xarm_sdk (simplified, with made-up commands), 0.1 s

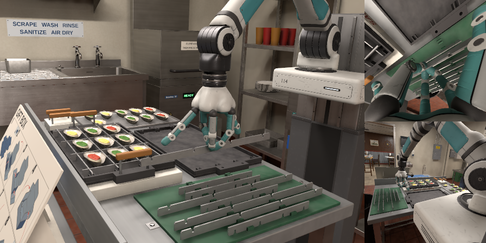R 657 113 96, 0 4 -100, 11 99 4, 0, tips 0 -6 145, 111 -36 129, 5 7 144, -6 7 144, -113 -37 128. Base. Camera 1217 712 377, -59 -76 -26, -80 60 3
arm.set_servo_cartesian([657.3, 112.6, 96.1, 178.0, 0.1, 173.6])
arm.set_gripper_position(0)
arm.move_thumb(0.0, -5.7, 145.3)
arm.move_index(111.2, -36.3, 129.5)
arm.move_middle(5.3, 7.0, 143.8)
arm.move_ring(-5.8, 7.4, 144.0)
arm.move_little(-113.4, -37.1, 128.4)
base.move(0.0, 0.0, 0.0)

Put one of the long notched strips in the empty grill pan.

arm.set_servo_cartesian([656.5, 102.3, 123.1, 178.0, 0.0, 170.1])
arm.set_gripper_position(40)
arm.move_thumb(0.0, 19.3, 124.6)
arm.move_index(111.5, -36.6, 129.1)
arm.move_middle(-5.0, -6.5, 132.4)
arm.move_ring(4.9, -5.9, 132.7)
arm.move_little(-117.1, -38.4, 123.8)
